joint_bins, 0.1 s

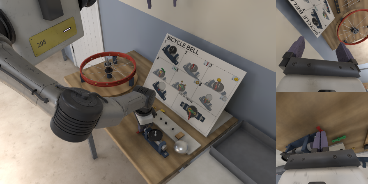R joints 74 6 -116 89 -107 63 -137, 424 41 844, 0 0 -100, -73 68 0, 1. L joints 159 -13 136 135 49 45 -145, 334 377 1239, 15 -7 -99, -92 -37 -12, 94. Torso joints 432. Base. Camera 695 -477 1539, -38 66 -65, 87 49 -1

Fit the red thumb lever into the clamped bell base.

131 130 131 133 130 131 137 0 128 128 128 128 128 128 128 255 128 128 128 128
